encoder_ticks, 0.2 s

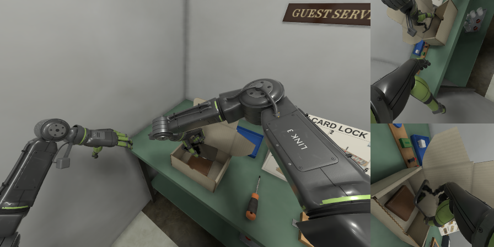R joints 99 10 -120 87 74 -105 99, 486 -158 978, -33 -48 -81, 81 -58 2, 44, tips 12 8 124, 15 89 126, 6 45 63, -10 43 56, -22 42 51. L joints 41 34 -23 95 71 -86 -55, 532 197 987, 26 3 -96, -17 99 -2, 96, tips 15 21 118, 21 -114 119, 4 -115 120, -12 -115 117, -27 -107 100. Torso joints 475. Base. Head -12 40. Camera 108 -16 1453, 75 -16 -65, -21 -98 0
3179,2164,687,3042,2891,849,3169,44,12,8,124,15,89,126,6,45,63,-10,43,56,-22,42,51,2520,2437,1791,3125,2851,1073,1419,96,15,21,118,21,-114,119,4,-115,120,-12,-115,117,-27,-107,100,475,0,0,2048,1913,2503

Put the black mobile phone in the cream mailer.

3169,2161,684,3039,2885,852,3174,29,14,38,120,17,60,122,7,45,63,-10,43,56,-21,42,51,2520,2437,1790,3124,2851,1073,1419,96,15,21,118,22,-115,119,4,-115,121,-12,-115,117,-27,-109,98,475,0,0,2048,1913,2503
